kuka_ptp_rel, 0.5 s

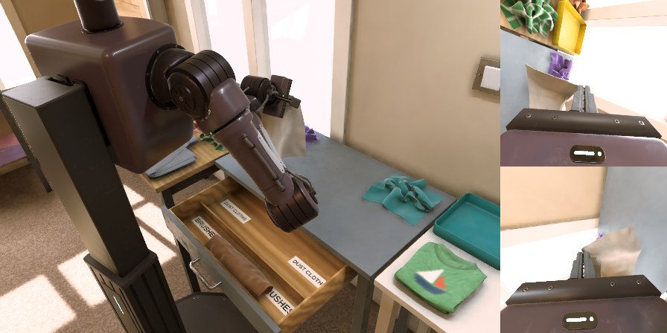R joints 4 35 -43 135 52 -68 -89, 492 -150 1105, 84 -1 -55, -55 0 -84, 2. L joints 43 42 -68 131 -12 -86 -4, 491 71 1116, 84 -1 -54, 54 1 84, 2. Torso joints 848. Base. Camera -367 -675 1613, 62 52 -59, 58 -81 -10

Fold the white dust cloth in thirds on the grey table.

R: PTP_REL {A1 3.54, A2 2.33, A3 -5.07, A4 0.34, A5 6.05, A6 -0.68, A7 -1.57}
R: GRIP(3.6)
L: PTP_REL {A1 -0.08, A2 1.50, A3 -0.12, A4 1.48, A5 0.12, A6 0.16, A7 0.59}
L: GRIP(3.6)
SET_base({forward 47.3, left -71.6, turn_left -13.43})
